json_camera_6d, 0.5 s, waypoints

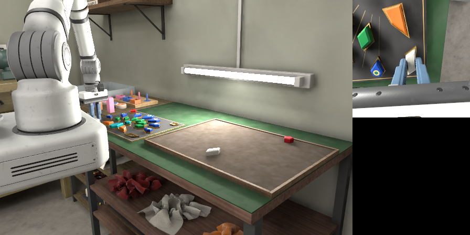R -348 2 1256, 3 96 27, -73 20 -65, 17. Base. Camera 355, -3 -96 -27
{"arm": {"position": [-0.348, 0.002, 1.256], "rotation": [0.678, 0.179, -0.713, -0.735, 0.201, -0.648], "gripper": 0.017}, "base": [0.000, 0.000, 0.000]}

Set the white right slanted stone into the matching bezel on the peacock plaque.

{"arm": {"position": [-0.348, 0.002, 1.256], "rotation": [0.678, 0.179, -0.713, -0.735, 0.201, -0.648], "gripper": 0.032}, "base": [0.000, 0.000, 0.000]}
